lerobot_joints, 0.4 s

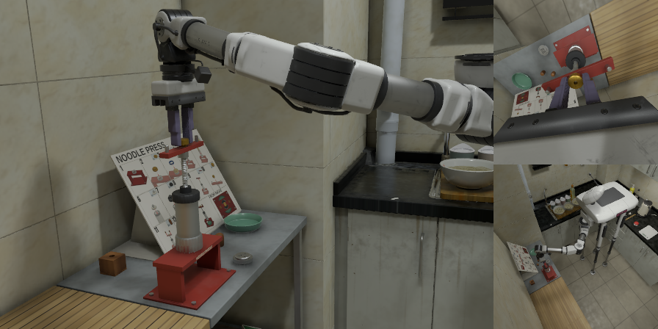R joints -51 103 79 76 80 103 163, 813 125 331, 1 0 -100, 17 99 0, 26. Torso joints 656. Base. Camera 276 956 501, 41 -88 -23, -91 -42 -4
{"j1.pos": -51.4, "j2.pos": 102.7, "j3.pos": 78.6, "j4.pos": 75.7, "j5.pos": 80.2, "j6.pos": 103.5, "j7.pos": 163.0, "grip.pos": 23, "t1.pos": 655.5, "forward.pos": 0.0, "left.pos": 0.0, "turn_left.pos": 0.0}

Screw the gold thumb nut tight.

{"j1.pos": -51.0, "j2.pos": 102.8, "j3.pos": 78.8, "j4.pos": 75.3, "j5.pos": 80.2, "j6.pos": 103.9, "j7.pos": 163.1, "grip.pos": 37, "t1.pos": 655.5, "forward.pos": 0.0, "left.pos": 0.0, "turn_left.pos": 0.0}
